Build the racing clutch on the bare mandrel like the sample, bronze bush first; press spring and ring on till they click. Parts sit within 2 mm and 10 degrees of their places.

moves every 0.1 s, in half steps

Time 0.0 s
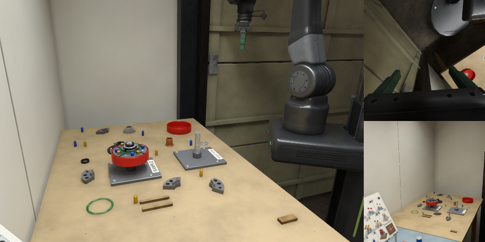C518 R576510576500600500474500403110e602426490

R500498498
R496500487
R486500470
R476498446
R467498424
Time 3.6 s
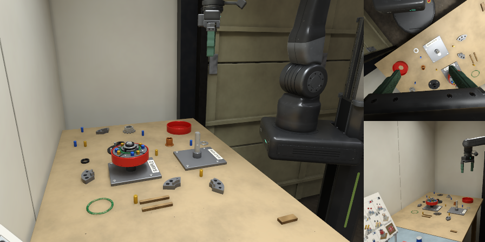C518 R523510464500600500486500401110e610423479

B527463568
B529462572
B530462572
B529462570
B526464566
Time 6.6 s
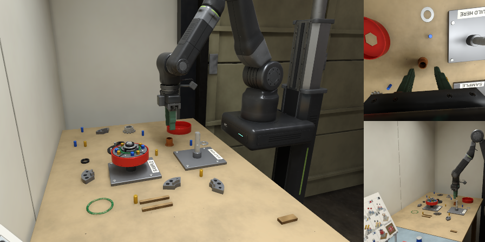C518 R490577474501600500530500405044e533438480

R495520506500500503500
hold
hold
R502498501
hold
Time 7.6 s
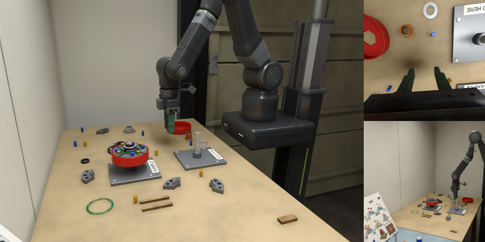C518 R489581476500600500530500405044e531439479

hold
R515498510
R528498522
R545498537
R557498547
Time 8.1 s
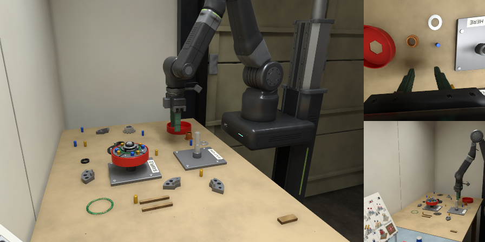C518 R497581482500600500530500405044e533438481

R562498551
R559500548
R545500537
R530498523
R516500512
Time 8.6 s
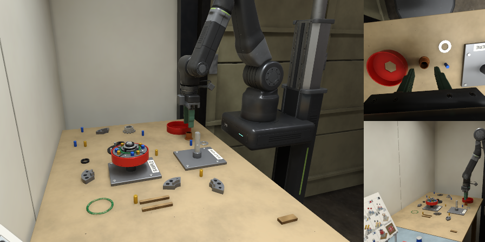C518 R509580491500600500530500405044e538434486

hold
hold
hold
R500514500
R500530500
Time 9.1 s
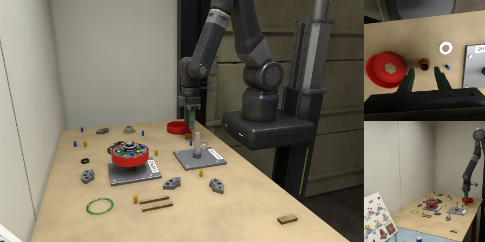C518 R509583492500600500530500405044e536435486

R500538500
R501538498
R501532498
R502526501
R502514501
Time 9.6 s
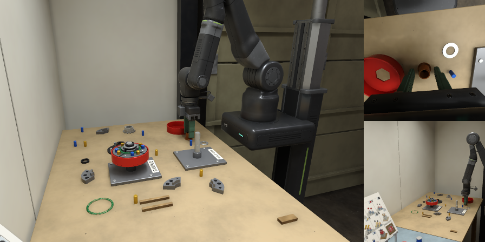C518 R509592491500600500530500405044e525442481

R502504501
hold
hold
R500498500500502500460
R500498500500502500460
R502500501500500500460
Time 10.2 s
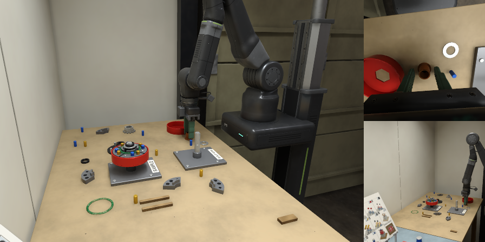C518 R509592491500600500529500404044e524443481

hold
R503500500500500500466
hold
R500496500
R500480500
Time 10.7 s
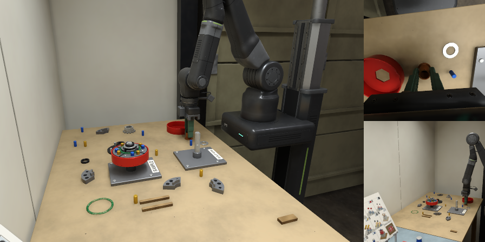C518 R509591491500600500530500404024e525443480

R501460498
R504444490
R504436477
R506440450
R509448426
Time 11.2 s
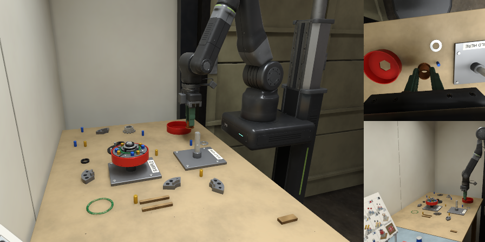C518 R510576483500600500529500404024e542433484

R511452414
R511454411498502499500
R512456410
R511460409
R509474410
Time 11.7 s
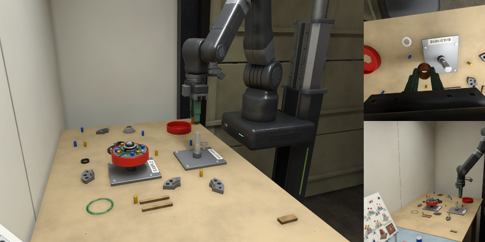C518 R512564458500600500529501404024e557429481

R508490414
R508502433
R507508456
R504506480
R501500496
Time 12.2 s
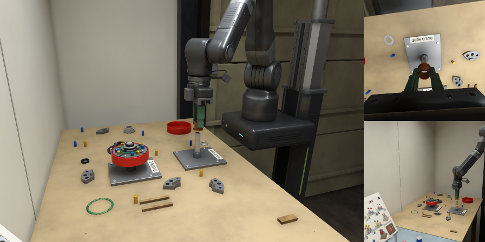C518 R514565445500600500529500404024e558430475

hold
R499500502500502500500
hold
hold
R500504503
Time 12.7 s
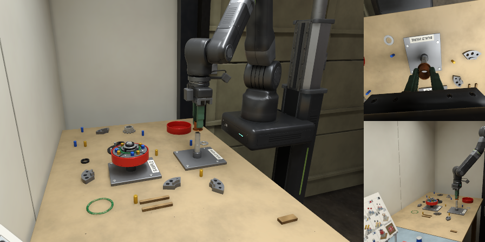C518 R514565445500600500528500404024e557430474

R500512503
R502514501
R500512500
R500514500
R500522503
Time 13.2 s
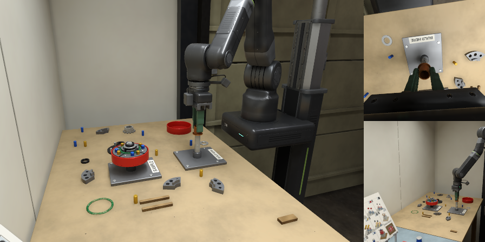C518 R514569445500600500528500404024e555432471

R502534501
R502540501
R502544501
R499542502
R499538502
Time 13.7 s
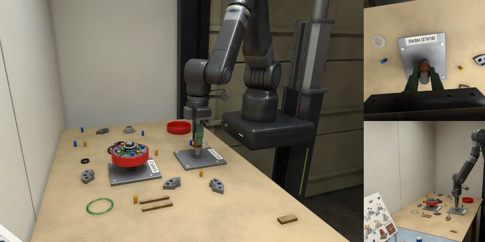C518 R514581445501600500528500404024e548438463

R500532500
R500518500
hold
hold
R499498502499500502513
hold
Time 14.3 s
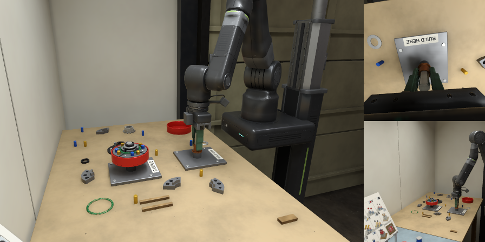C518 R514585445500600500528500404024e546440459

hold
hold
R502500501
hold
R502496501
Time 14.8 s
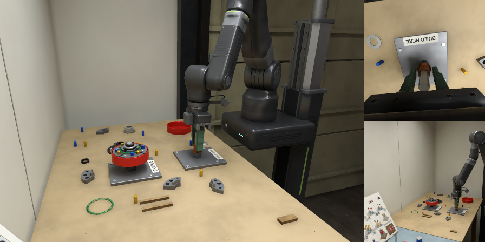C518 R514585445500600500528500404037e546440459

R500478503
R500460503
R503444503
R500436503
R489436512
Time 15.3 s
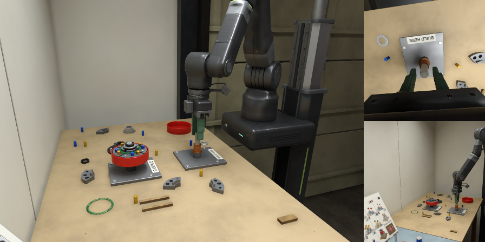C518 R514573445500600500528500404037e553434468

R475444526
R455472546
R436500564501502498500
R427516572
R427518572502502501500
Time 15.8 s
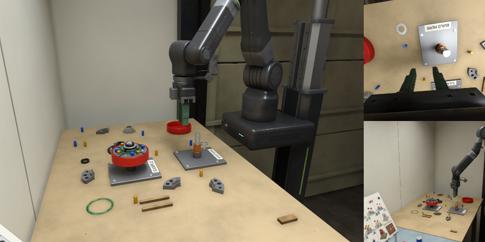C518 R500567458501600500527499404037e548432477

R427518572
R427520572502502501500
R427520572500502500500
R427518572500502500500
R427518572502502501500
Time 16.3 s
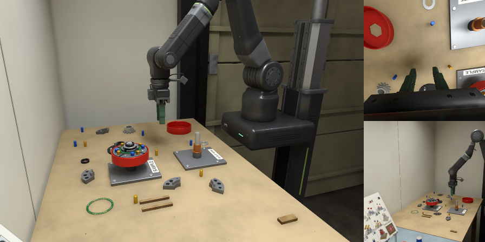C518 R480573478501600499525499403037e532438483

R427520572502502501500
R427520572500502503500
R427518572500502503500
R428516570502502501500
R430518569502502501500
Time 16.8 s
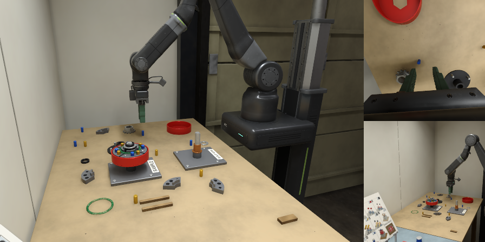C518 R459578497500600499523499403037e516446492

R431518567502502501500
R435516563502502501500
R452510549
R470506532500502500500
R485502514
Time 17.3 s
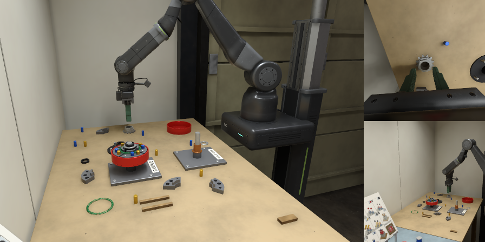C518 R444582512501600500522499402037e505455500

hold
R503498500
hold
hold
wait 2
R503498497
